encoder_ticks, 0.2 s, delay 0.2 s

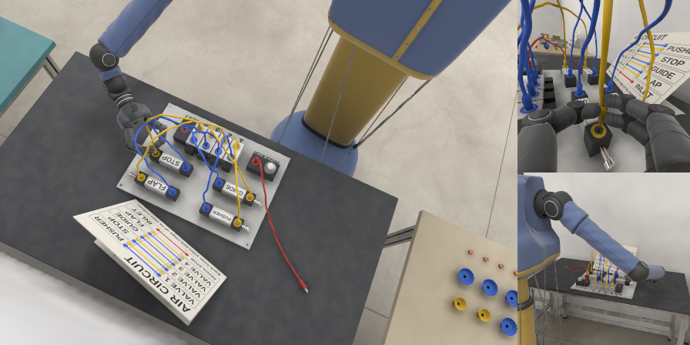R joints 11 54 -20 71 -58 44 95, 712 -470 97, 40 89 -24, 92 -38 11, 3, tips 0 -15 158, 15 7 162, -15 12 160. Torso joints 924. Base. Camera 977 -18 1251, -33 -9 -94, -53 84 10
2177,2658,1819,2855,1390,2543,3132,3,0,-15,158,15,7,162,-15,12,160,924,0,0,2048

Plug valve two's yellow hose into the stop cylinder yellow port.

2197,2633,1792,2789,1385,2650,3065,0,0,-2,151,15,-7,153,-15,1,154,924,0,0,2048
